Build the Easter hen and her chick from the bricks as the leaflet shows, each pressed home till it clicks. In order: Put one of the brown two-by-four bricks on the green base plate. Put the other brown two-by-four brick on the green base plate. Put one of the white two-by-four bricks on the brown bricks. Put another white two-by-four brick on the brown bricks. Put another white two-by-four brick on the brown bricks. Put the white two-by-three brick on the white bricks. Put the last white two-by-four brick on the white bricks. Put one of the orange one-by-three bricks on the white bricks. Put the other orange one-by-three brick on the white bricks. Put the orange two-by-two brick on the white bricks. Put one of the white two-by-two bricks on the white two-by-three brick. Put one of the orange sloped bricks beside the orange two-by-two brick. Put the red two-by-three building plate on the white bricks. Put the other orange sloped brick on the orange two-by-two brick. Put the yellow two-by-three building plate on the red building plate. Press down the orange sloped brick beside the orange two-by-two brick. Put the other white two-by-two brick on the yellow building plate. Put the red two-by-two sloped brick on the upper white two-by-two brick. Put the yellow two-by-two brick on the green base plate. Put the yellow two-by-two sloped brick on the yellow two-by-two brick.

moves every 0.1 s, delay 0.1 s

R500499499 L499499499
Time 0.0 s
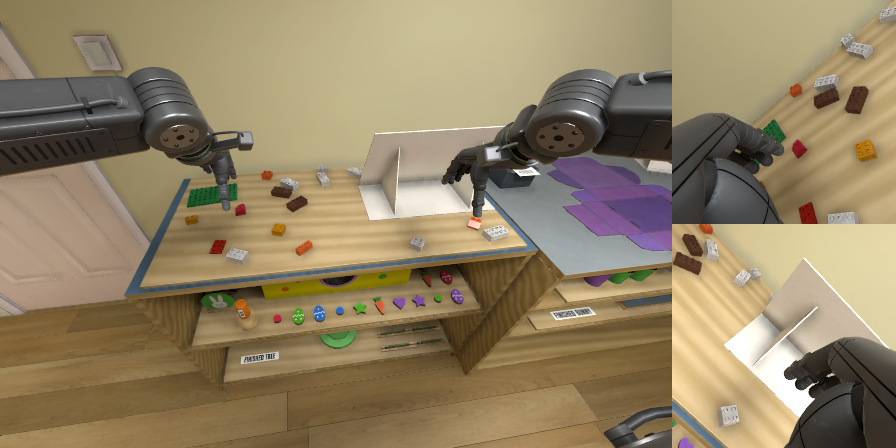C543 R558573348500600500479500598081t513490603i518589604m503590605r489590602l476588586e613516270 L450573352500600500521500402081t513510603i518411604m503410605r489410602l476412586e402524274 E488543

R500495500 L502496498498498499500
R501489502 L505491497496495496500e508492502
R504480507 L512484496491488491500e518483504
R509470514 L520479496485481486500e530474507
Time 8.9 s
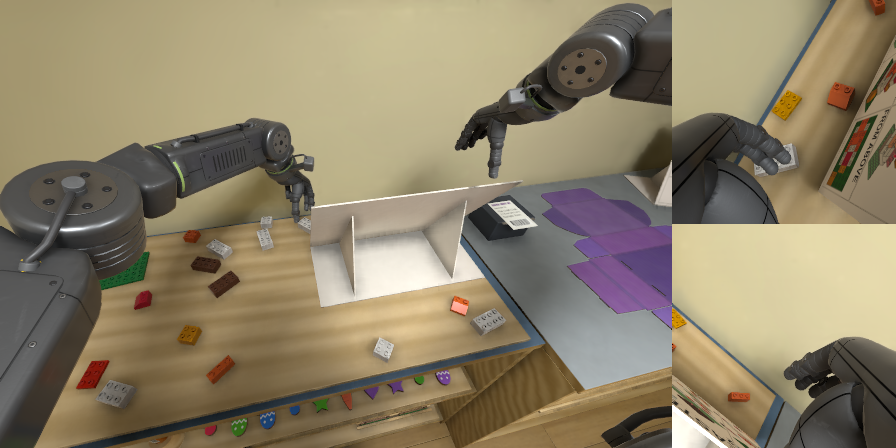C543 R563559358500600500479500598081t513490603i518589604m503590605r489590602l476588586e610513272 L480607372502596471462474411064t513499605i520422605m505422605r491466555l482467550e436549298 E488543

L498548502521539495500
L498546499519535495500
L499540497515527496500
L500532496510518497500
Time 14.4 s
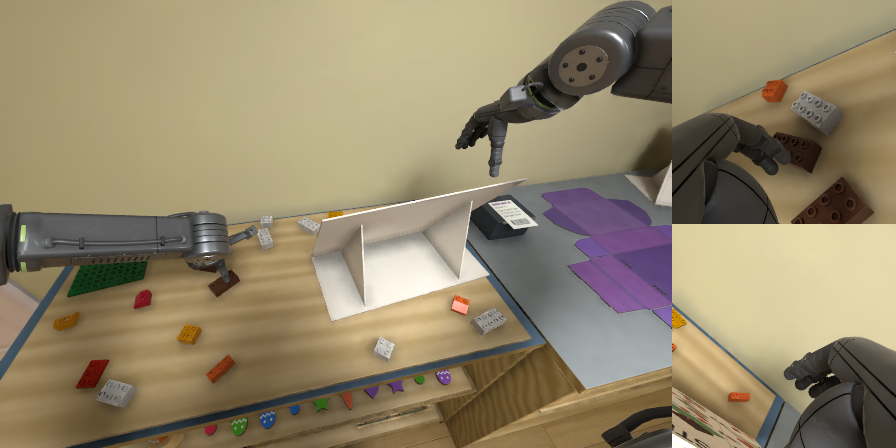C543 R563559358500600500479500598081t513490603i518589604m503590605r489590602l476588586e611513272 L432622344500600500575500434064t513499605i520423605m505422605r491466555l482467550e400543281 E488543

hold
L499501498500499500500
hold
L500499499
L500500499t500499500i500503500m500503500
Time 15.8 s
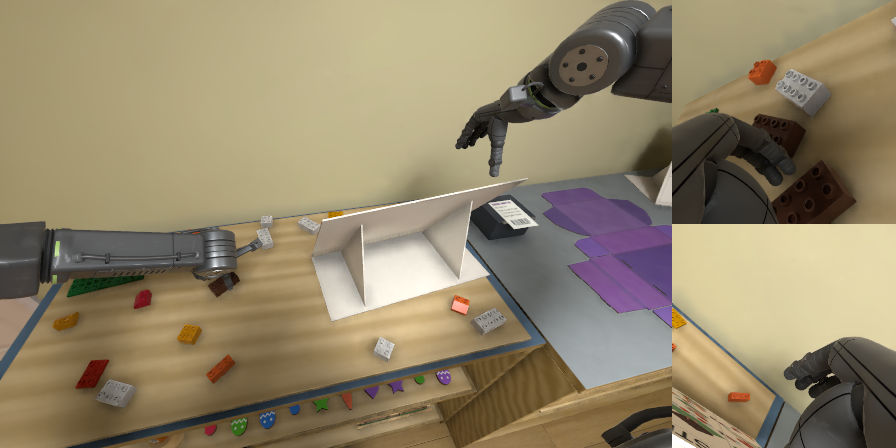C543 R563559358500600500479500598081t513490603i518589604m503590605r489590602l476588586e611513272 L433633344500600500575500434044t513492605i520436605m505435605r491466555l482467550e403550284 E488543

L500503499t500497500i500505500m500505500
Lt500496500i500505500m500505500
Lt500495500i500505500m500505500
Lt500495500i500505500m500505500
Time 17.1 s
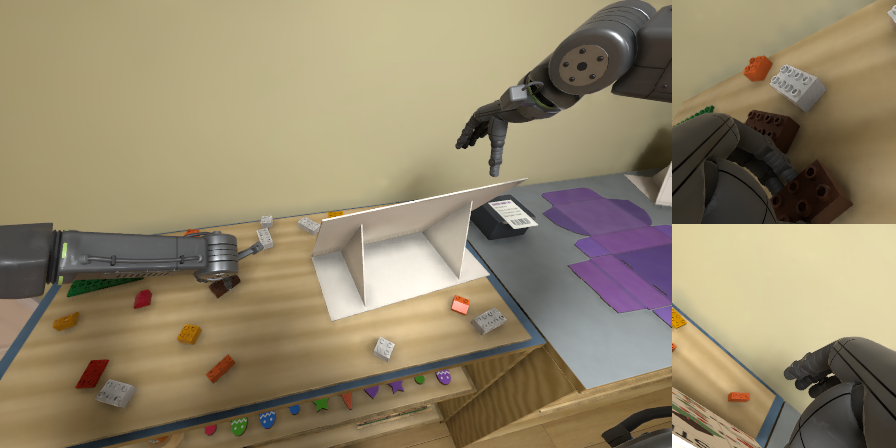C543 R563559358500600500479500598081t513490603i518589604m503590605r489590602l476588586e610513272 L433634344500600500575500434026t513484605i520446606m504445605r492466552l482467547e403550284 E488543

L492481500500501500500
L481474502500504500500i498516494r500500498l501499498
L465473506500507500500
L448475510500510500500
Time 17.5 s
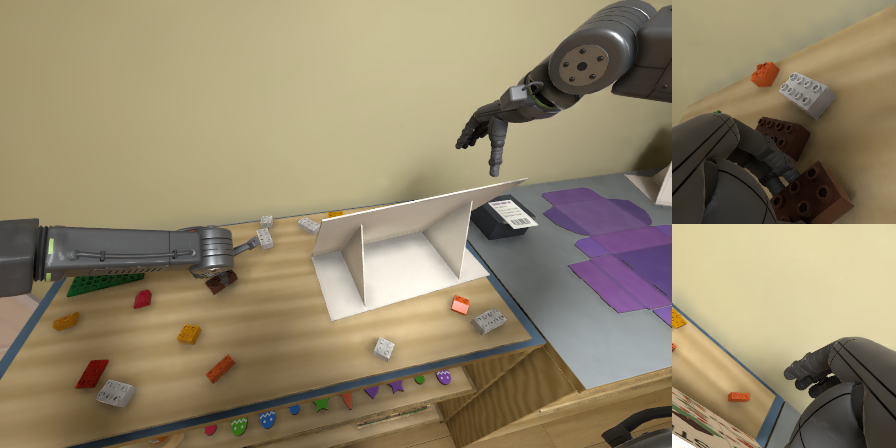C543 R563559358500600500479500598081t513490603i518589604m503590605r489590602l476588586e610513272 L430628344500600500574500433026t513484605i520446606m504446605r492466550l482466545e399546280 E488543

L436480512500512500500r500499498l500500499
L428485513500513500500
L425491514501514500500e470512467
L424495514501514500500e474516469
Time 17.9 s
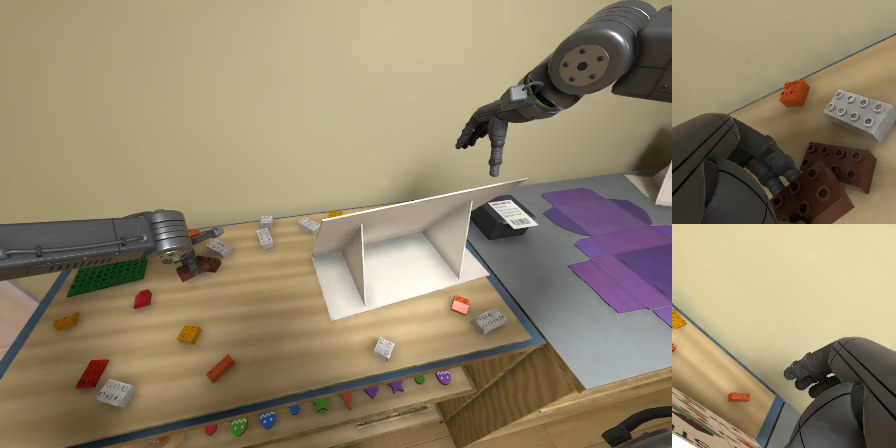C543 R563559358500600500479500598081t513490603i518589604m503590605r489590602l476588586e611513272 L410622349500600499565499424026t513484605i521446606m504446605r492466548l482466544e389546270 E488543

L424498514501514500500
L423501514501514500500
L424504514501514501500
L425507514501514501500
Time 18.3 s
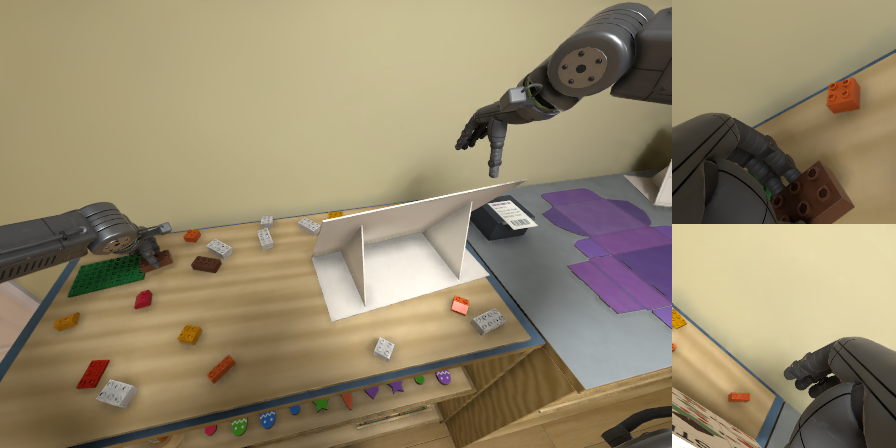C543 R563559358500600500479500598081t513490603i518589604m503590605r489590602l476588586e611514272 L387623353501600499552499415026t513484605i521446606m504446605r492465548l482466544e384551264 E488543

L431510513501513501500
L439514512501511501500
L453516509501509501500
L469517506501506500500
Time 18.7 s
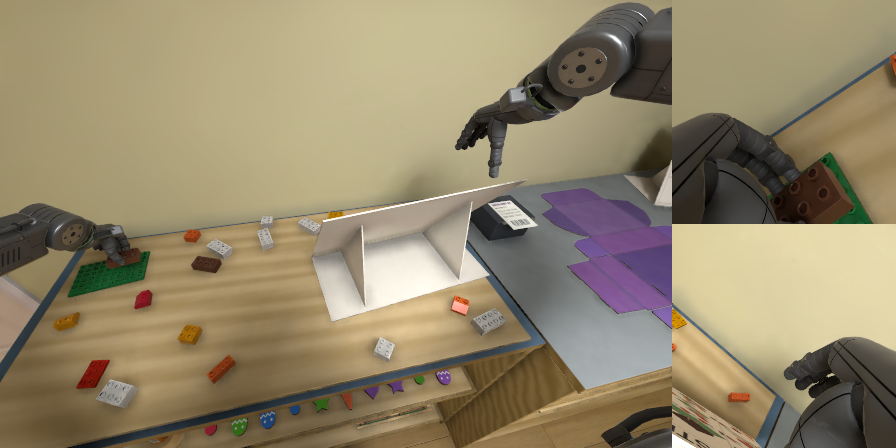C543 R563559358500600500479500598081t513490603i518589604m503590605r489590602l476588586e611514272 L365626357500600499539499408026t513484605i521446606m504446605r492465548l482466544e386559267 E488543

L483514503
hold
hold
L500500499501500501500
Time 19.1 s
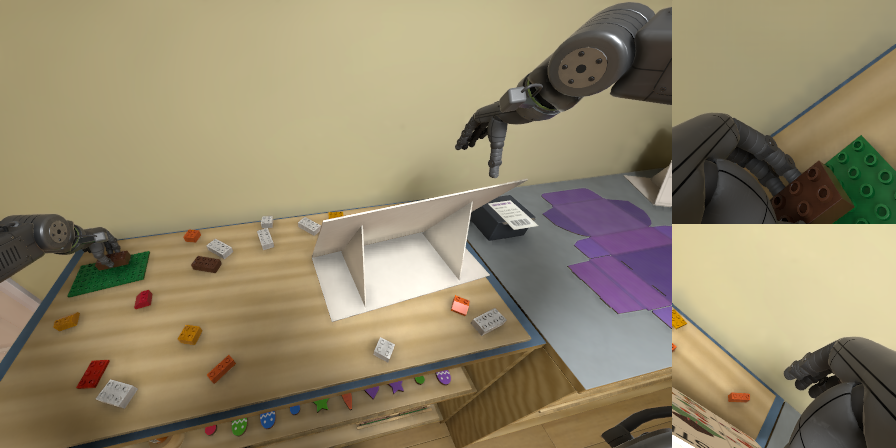C543 R563559358500600500479500598081t513490603i518589604m503590605r489590602l476588586e611513272 L359630359500600499536499407026t513484605i521446606m504446605r492465548l482466544e389564269 E488543

L501499499t503468489i497517493r500499499l500499499
hold
hold
hold
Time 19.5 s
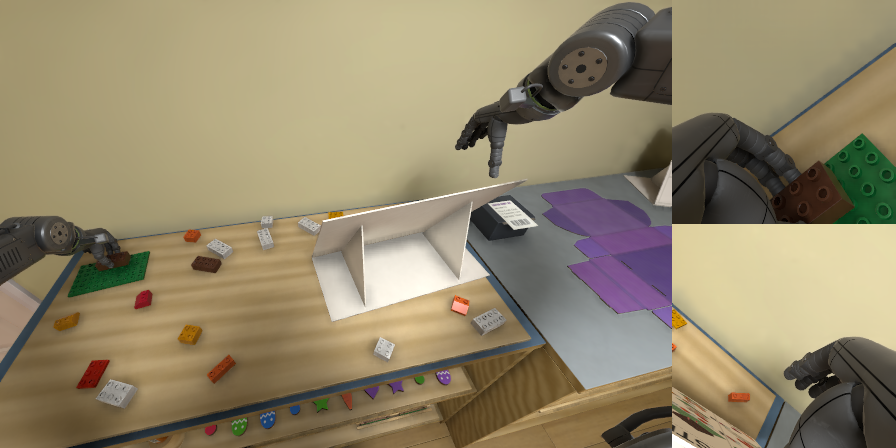C543 R563559358500600500479500598081t513490603i518589604m503590605r489590602l476588586e611514272 L359630359500600500536500407026t513484605i521446605m504446605r492465547l482465543e388564269 E488543

hold
hold
L502500499
hold
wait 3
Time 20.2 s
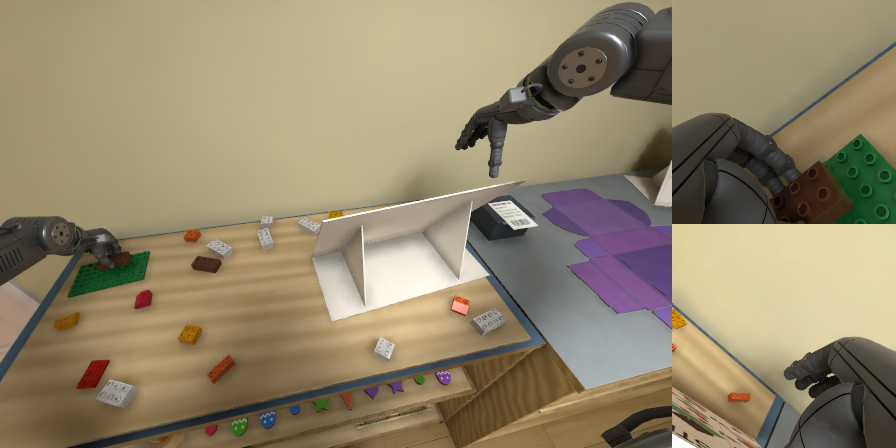C543 R563559358500600500479500598081t513490603i518589604m503590605r489590602l476588586e611514272 L359631359500600500536500407026t513484605i521446605m504446605r492465547l482465543e388564269 E488543

L502501499500501499500
L503503499500501498500
L503504499
L502504499
L501503499
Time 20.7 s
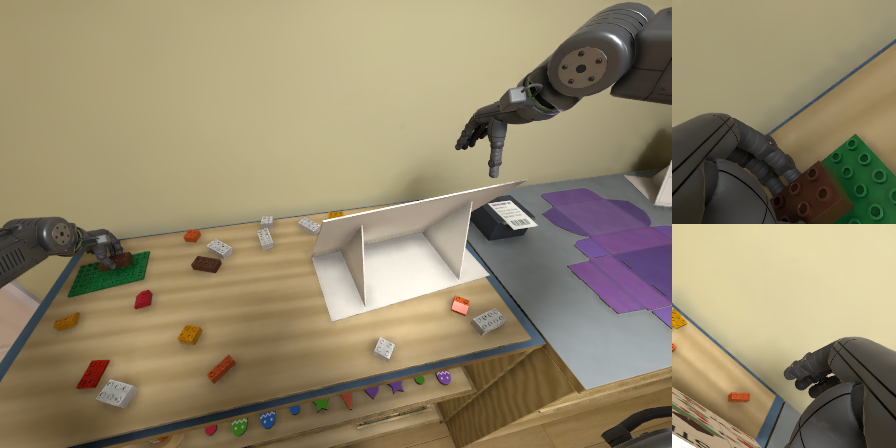C543 R563559358500600500479500598081t513490603i518589604m503590605r489590602l476588586e611514272 L360632359501600500535500406026t513484605i521446605m504446605r492465547l482465543e389565269 E488543

hold
hold
hold
L501502499t504464486i496519492m500516493r499499500
L501505499t504460484i496521491m500518492
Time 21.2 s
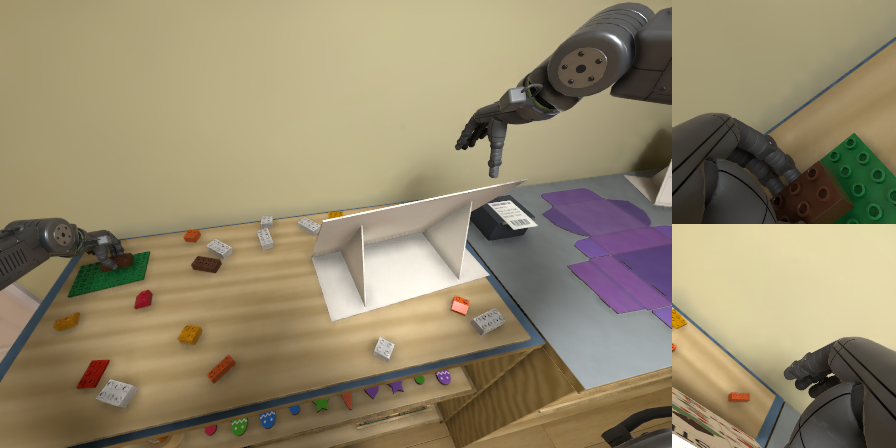C543 R563559358500600500479500598081t513490603i518589604m503590605r489590602l476588586e611514272 L360632359501600500535500406026t513484605i520446605m504446605r492465547l482465543e389565270 E488543

L500507499t505460483
L500509499m500518491
L499511498500500500500i501520491
L499513498
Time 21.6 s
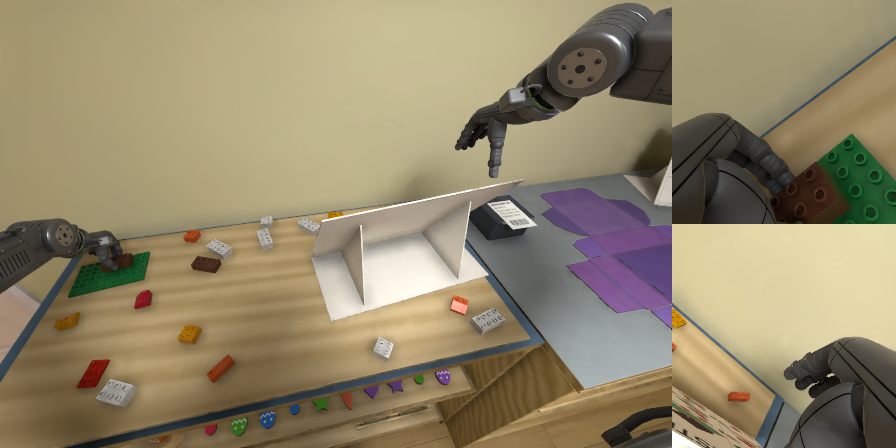C543 R563559358500600500479500598081t513490603i518589604m503590605r489590602l476588586e610514273 L359633360501600501535500406025t512484605i516447605m504446605r491464547l482465543e389566271 E488543

L499513498
hold
hold
hold
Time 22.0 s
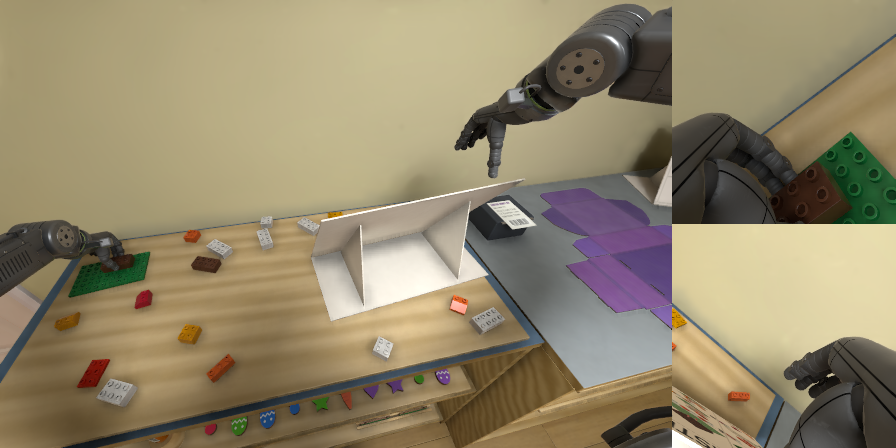C543 R563559358500600500479500598081t513490603i518589604m503590605r489590602l476588586e610514273 L359634360501600501535500406025t512485604i518447605m504447604r491464547l482465543e389567271 E488543

hold
L500505498
L500501498
L499503498500500499500
L499506498501500498500
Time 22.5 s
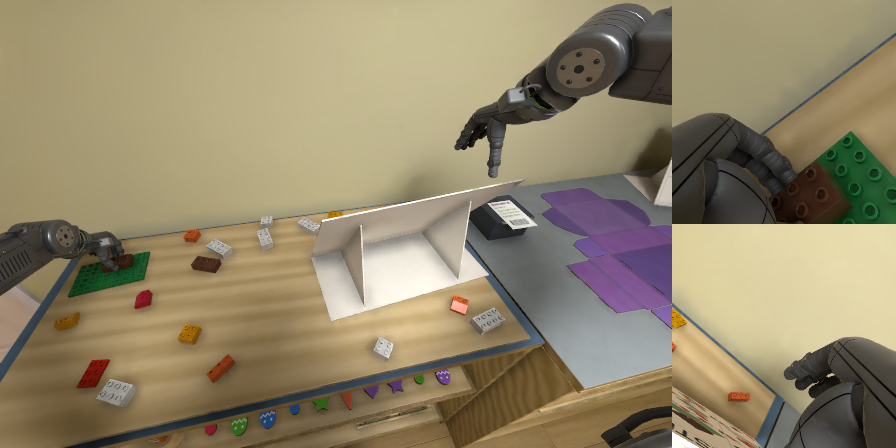C543 R563559358500600500479500598081t513490603i518589604m503590605r489590602l476588586e610513272 L359633360501600500535500406025t512485605i518447605m504447604r491464547l482465543e389566270 E488543

L499509498501500497500
L499511498
L500512498
hold
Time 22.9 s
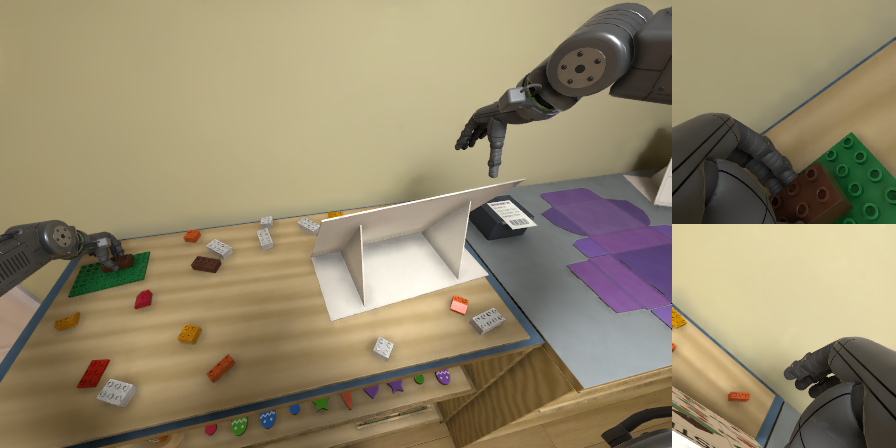C543 R563559358500600500479500598081t513490603i518589604m503590605r489590602l476588586e610514273 L359634360504600502535500406025t512485604i518447605m504447604r491464547l482465543e389568271 E488543

hold
hold
L500506499t502478494i500510497m500509496
L501502499500500500500t500499500i500501500m500501500
L501501499t500501500i500499500m500499500
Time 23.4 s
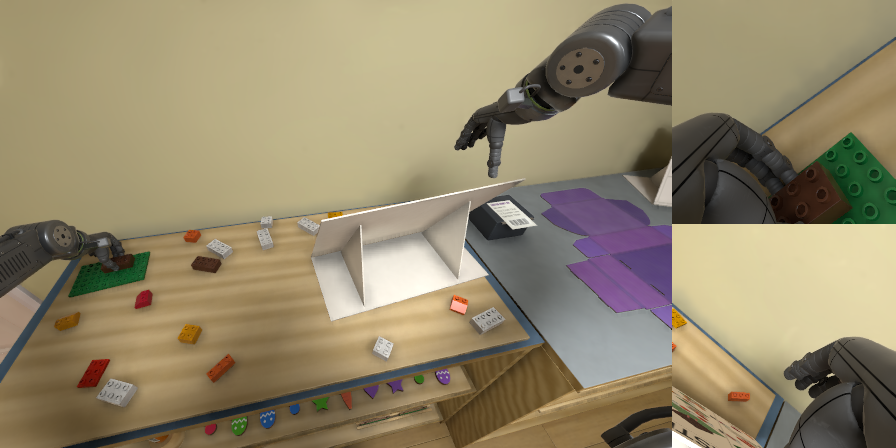C543 R563559358500600500479500598081t513490603i518589604m503590605r489590602l476588586e610513273 L359634360504600501535500406027t512486604i519447605m504446604r491464547l482465543e390568271 E488543

L501500498t500501500i499498500m500499500
L501497498t500501500i500498500m500498500
L501495498t501501500i500497500m500497500
L501491498t501504499i500491500m500490500r500501503l500500502e499492500
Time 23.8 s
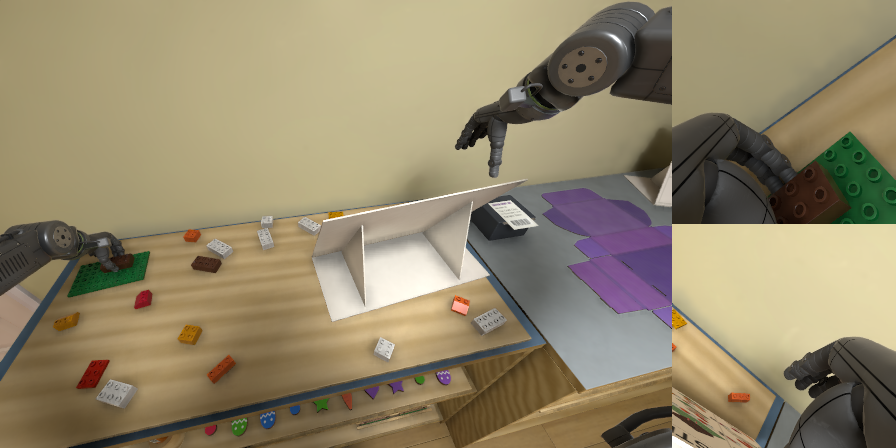C543 R563559358500600500479500598081t513490603i518589604m503590605r489590602l476588586e611513272 L360634359504600502535500406032t512488604i518444605m504444604r491464547l482465543e389567269 E488543

L503486498500499500500t501507500i501486501m500486501l500501503
L510481499500495499500t500511500i501482501m501483501r500502506l500502505
L521477499501489499500t500513500i501482500m501482500r500500503
L535476498501482497500t500511500i501486500m501486500r500500503l500500502
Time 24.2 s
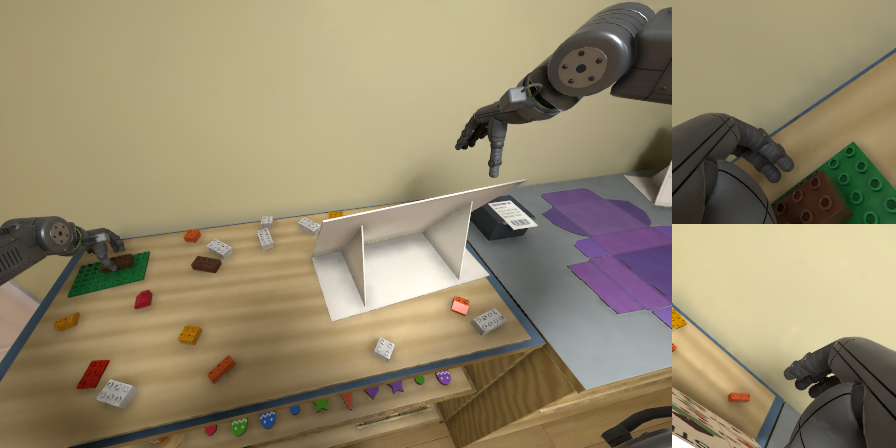C543 R563559358500600500479500598081t513490603i518589604m503590605r489590602l476588586e611513272 L362629359504600502539500408063t513499604i519424606m505424605r491466552l481467547e388561268 E488543

L548477496502475496500l501500501
L559480496503470495500r500500502l501500501
L565483496504466496500l501500501e505483506
L568486497505464496500m500499500l500500501e512488515
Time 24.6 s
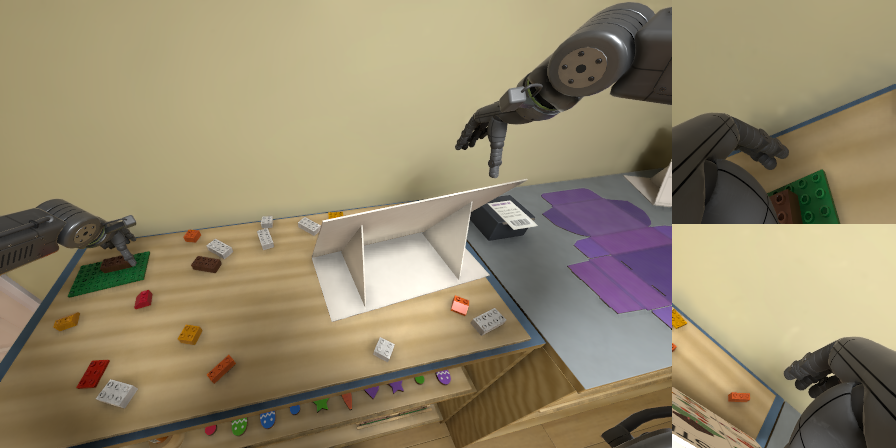C543 R563559358500600500479500598081t513490603i518589604m503590605r489590602l476588586e611513272 L379622359507600506564500423077t513506604i520416606m506416605r491465554l482467549e386551267 E488543

L569489498505463496500l500500501
L570492498506463496500r500501501
L569496497505464497500e533494535
L564502497505467498500e536497535
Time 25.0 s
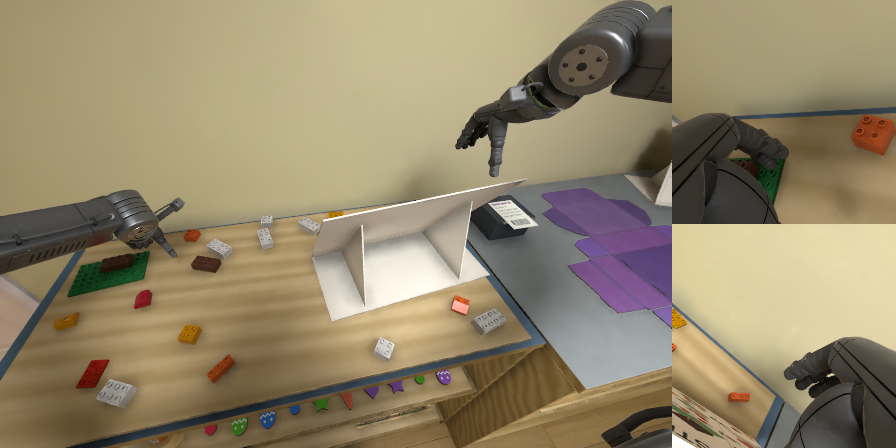C543 R563559358500600500479500598081t513490603i518589604m503590605r489590602l476588586e611513272 L401619359507599515589500454078t513506604i520416606m506416605r491466555l482467550e393549274 E488543

L555506497504471498500e538497534
L540510497503479499500e532500527
L526511497502486499500e524501519
L514508498
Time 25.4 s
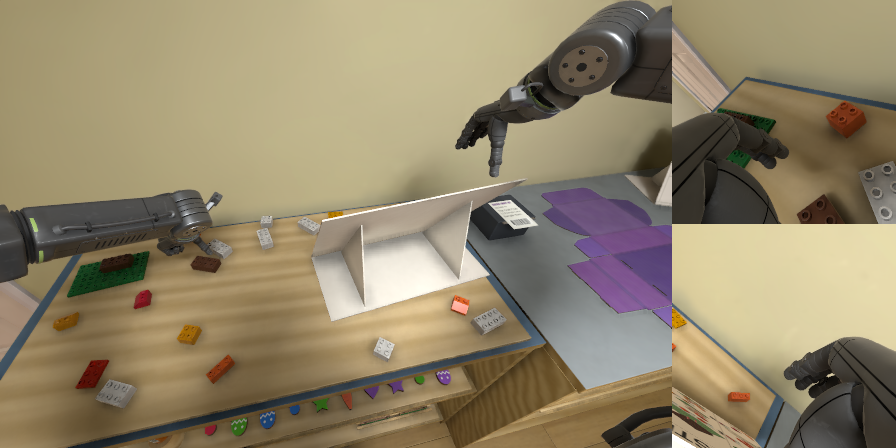C543 R563559358500600500479500598081t513490603i518589604m503590605r489590602l476588586e610513272 L415622358504598520598501478078t513506604i520416606m506416605r491466555l482467550e402548283 E488543

hold
hold
hold
hold
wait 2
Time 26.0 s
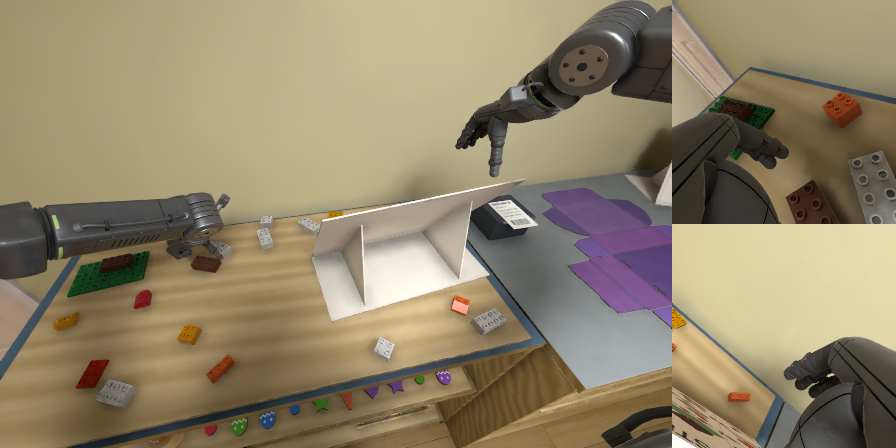C543 R563559358500600500479500598081t513490603i518589604m503590605r489590602l476588586e611513272 L417623358504598521598500481078t513506604i520416606m506416605r491466555l482467550e404548285 E488543

L498500499
hold
hold
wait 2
L500504499
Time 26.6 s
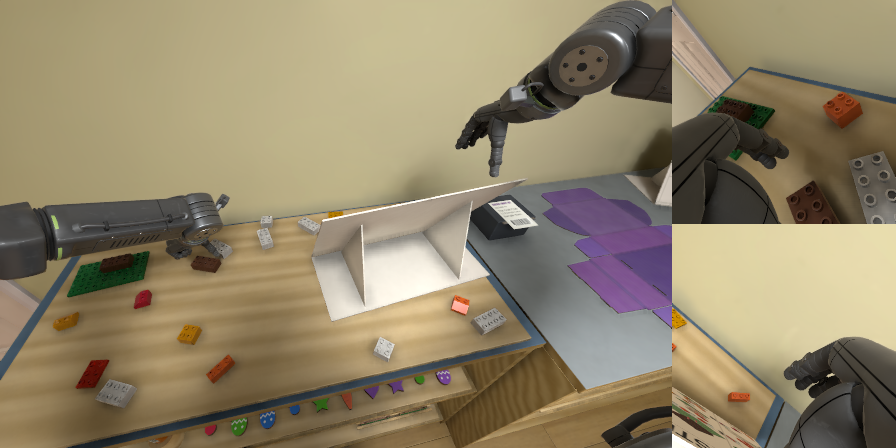C543 R563559358500600500479500598081t513490603i518589604m503590605r489590602l476588586e611513272 L416623358504598521598500481078t513506604i520416606m506416605r491466555l482467550e404549285 E488543

L500509499
L500516499
L499520499
L499521499
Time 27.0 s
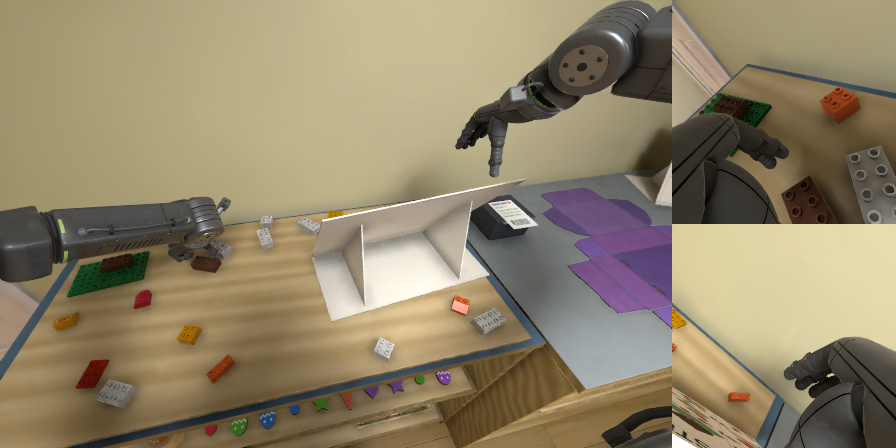C543 R563559358500600500479500598081t513490603i518589604m503590605r489590602l476588586e611513272 L416626358504598520598500481078t513506604i520416606m506416605r491466555l482467550e404550285 E488543

L500519499
L500515498
L500511499
hold
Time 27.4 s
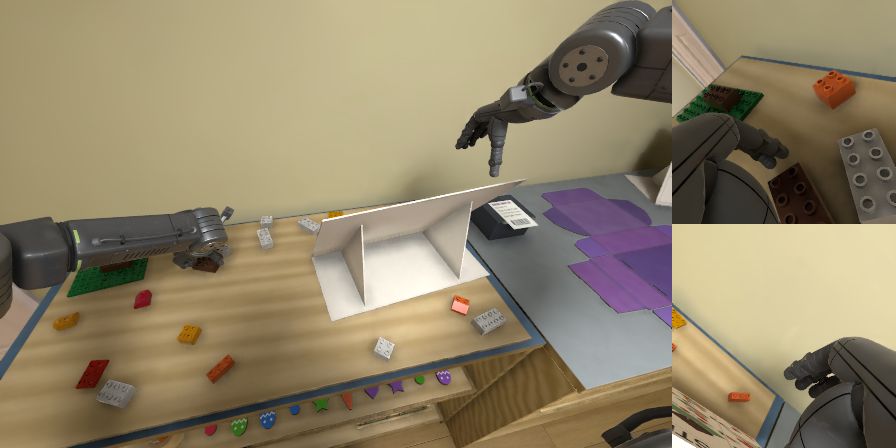C543 R563559358500600500479500598081t513490603i518589604m503590605r489590602l476588586e611513272 L416633358504598521598500481078t513506604i520416606m506416605r491466555l482467550e405555286 E488543

hold
hold
hold
L499501499t500497500m500503500
L499503499t500494500i500502499m500505500
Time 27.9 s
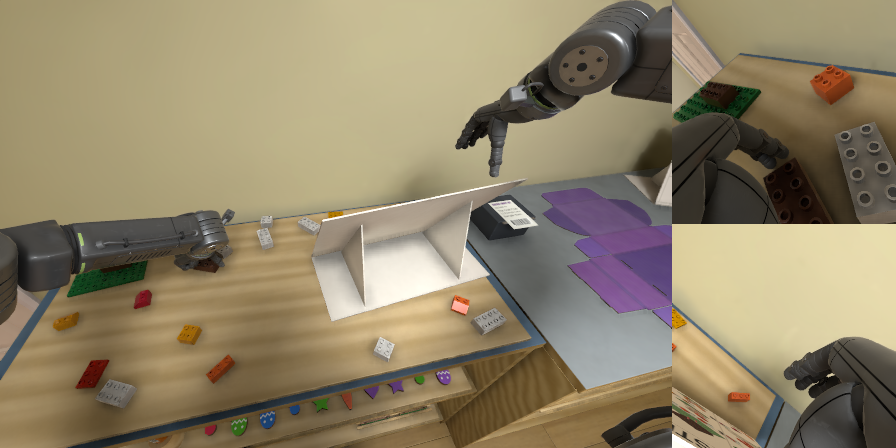C543 R563559358500600500479500598081t513490603i518589604m503590605r489590602l476588586e611513272 L416634358504598521598500481077t513505604i520416606m506416605r491466555l482467550e406555286 E488543

hold
Lt500495500i500502499m500505500
Lt500495500i500504500m500505500
Lt500495500i500506500m500505500
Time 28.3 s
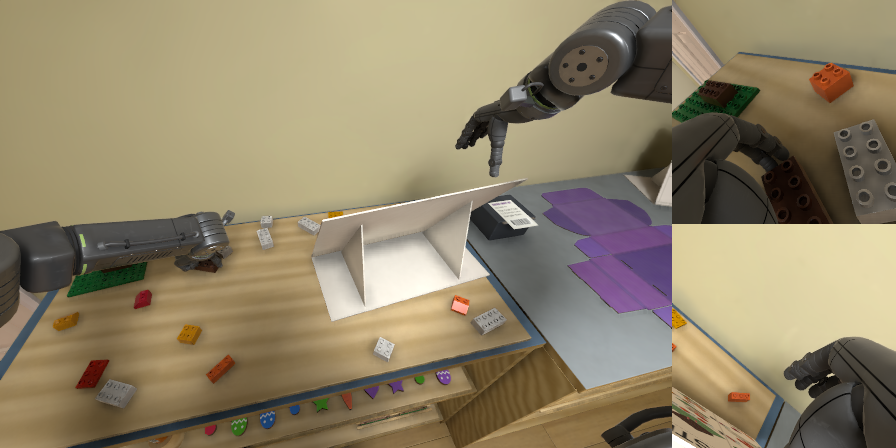C543 R563559358500600500479500598081t513490603i518589604m503590605r489590602l476588586e611513272 L416635358504598521598500481065t513498604i520420605m505423605r491466555l482467550e406556286 E488543

Lt500495500i500506500m500505500
L500498498t499500500i500505500m499500500
L499493498t500493500i500502500m500502499e500495501
L497486498500499500500t501480499i499507500m500508499r500500498l501500499e500490500
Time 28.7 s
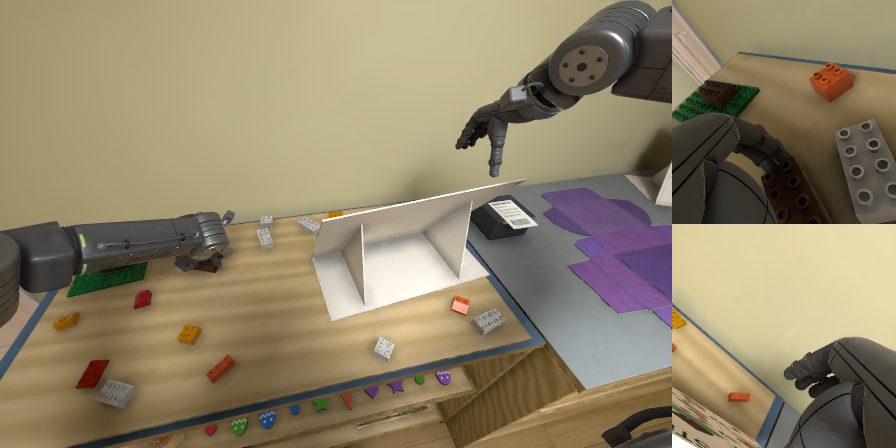C543 R563559358500600500479500598081t513490603i518589604m503590605r489590602l476588586e611513272 L416634358504598521598500481061t512498604i520424605m505424605r491466555l482467550e406555286 E488543

L487480497500496500500t502469496i499513500m500514498l501500498
L474476495500493500500t502468495i499516500m500516498r500500497
L456476493500488500500t502468494i499518499m500517497l501500498
L441477490500484500500r500500498l500500498
